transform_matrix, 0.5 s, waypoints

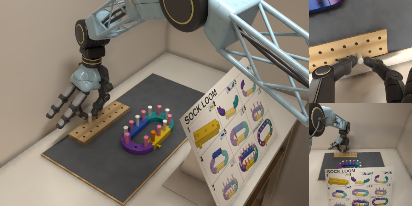R 923 -162 71, 4 12 -99, 26 96 13, 13, tips 0 -19 176, 30 122 159, 0 17 178, -30 124 157. Base. Camera 205 522 823, 45 -67 -59, -82 -57 2
matrix: -0.964 0.262 0.038 0.923 0.265 0.956 0.124 -0.162 -0.004 0.130 -0.992 0.071; gripper: 0.013; thumb: 0.000 -0.019 0.176; index: 0.030 0.122 0.159; middle: 0.000 0.017 0.178; ring: -0.030 0.124 0.157
base: 0.000 0.000 0.000

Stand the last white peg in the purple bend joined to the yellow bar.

matrix: -0.965 0.258 0.038 0.920 0.261 0.957 0.124 -0.162 -0.005 0.129 -0.992 0.099; gripper: 0.000; thumb: 0.000 -0.008 0.171; index: 0.030 0.110 0.169; middle: 0.000 -0.001 0.171; ring: -0.030 0.110 0.168
